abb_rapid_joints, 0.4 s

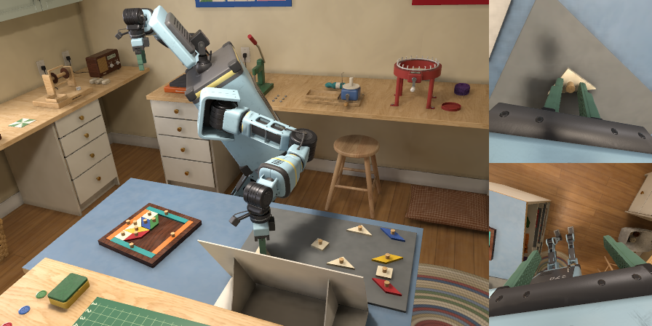R joints 156 38 -81 98 -52 115 -109, 390 -185 447, 0 0 -100, 0 -100 0, 110. L joints -50 32 77 101 -102 86 -50, -1 690 29, 0 0 -100, -8 -100 0, 26. Torso joints 400. Base. Camera 110 1813 971, -6 -87 -48, -99 11 -8
T_ROB_R: MoveAbsJ [155.7,38.1,-81.3,98.4,-52.2,114.9,-108.7], vmax, fine, tool0;
T_ROB_R: g_MoveTo 110.0;
T_ROB_L: MoveAbsJ [-49.7,31.6,76.8,101.3,-102.3,86.4,-50.0], vmax, fine, tool0;
T_ROB_L: g_MoveTo 26.2;
Set_torso [400.4];
Set_base [0.0,0.0,0.0];

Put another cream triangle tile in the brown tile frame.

T_ROB_L: MoveAbsJ [-49.6,31.7,76.7,101.3,-102.3,86.4,-50.0], vmax, fine, tool0;
T_ROB_L: g_MoveTo 0.2;
